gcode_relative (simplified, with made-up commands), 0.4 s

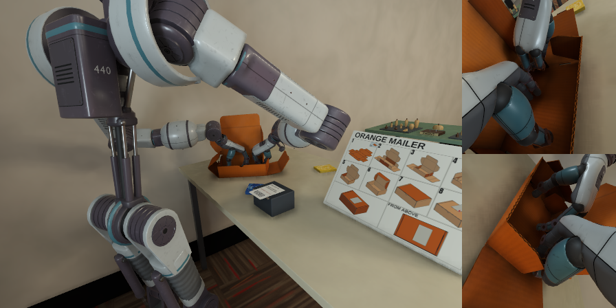R 711 -81 32, 45 13 -88, -28 96 0, 0, tips 20 47 152, 33 64 153, 6 65 153. L 615 26 33, 1 2 -100, -88 47 0, 78, tips 21 -9 153, 30 -107 154, 5 -107 155. Base. Camera -433 -581 481, 82 50 -29, 50 -86 -9

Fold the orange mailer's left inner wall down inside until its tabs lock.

T1 G91 G1 X0.2 Y-0.5 Z-7.9
T2 G91 G1 X-6.5 Y3.8 Z47.7 A-1.7 B0.2 C5.6 S74.9
T2 M100 (thumb) -0.2 -1.0 0.1
T2 M100 (index) 0.0 1.9 -0.2
T2 M100 (middle) 0.1 1.1 0.0
